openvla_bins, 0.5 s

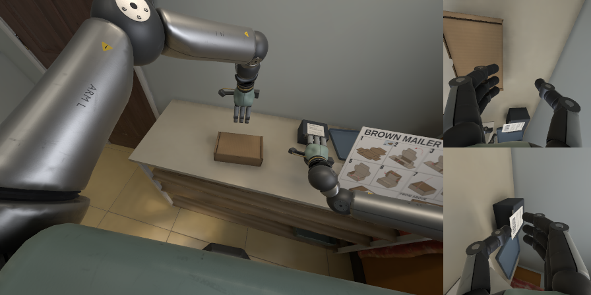R 379 -20 680, 30 -49 82, 7 -84 -53, 19, tips 0 -19 145, 23 18 147, 0 17 146, -23 17 147. L 90 -154 699, 5 42 91, 14 -90 41, 63, tips 0 41 145, 23 -40 146, 0 -40 147, -23 -40 146. Base. Head 10 52. Camera 1445, 0 -61 -79

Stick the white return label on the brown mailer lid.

147 123 132 132 135 144 38 128 128 128 128 128 128 128 128 128 128 128 128 128 128 128 128 128 128 141 128 128 128 128 129 128 128 129 128 128 129 128 128 128 128 128 128
